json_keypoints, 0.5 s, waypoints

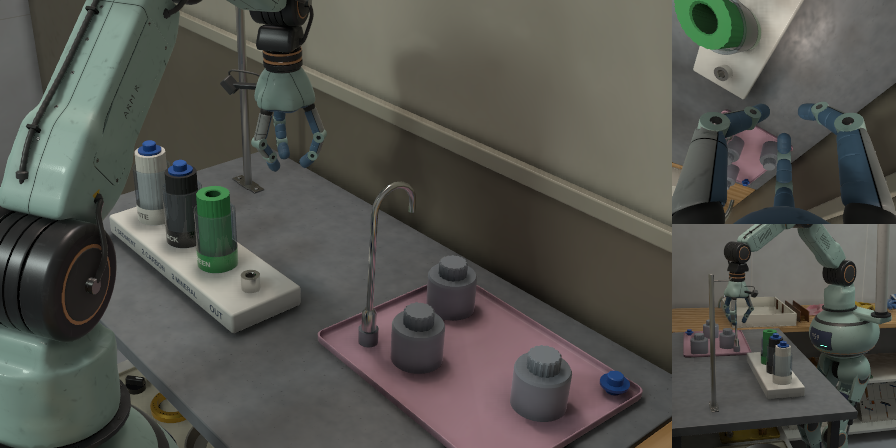R 585 73 1026, 0 -3 -100, 96 -28 1, 38, tips 0 -27 146, 23 14 147, -23 14 146. Base. Camera -549 -625 1647, 77 41 -49, 48 -88 0
{"arm": {"points": [585.6, 76.6, 1146.4, 557.5, 81.0, 1026.2, 613.4, 64.5, 1026.6], "thumb": [0.0, -27.2, 146.2], "index": [23.4, 13.5, 146.6], "middle": [-23.5, 13.8, 146.3]}, "base": [0.0, 0.0, 0.000]}

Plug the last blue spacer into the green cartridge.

{"arm": {"points": [632.1, -112.3, 1112.6, 603.5, -110.3, 992.5, 659.9, -124.7, 992.9], "thumb": [0.0, -26.7, 147.1], "index": [22.4, 13.5, 146.6], "middle": [-23.5, 12.8, 146.3]}, "base": [0.1, -0.1, 0.000]}
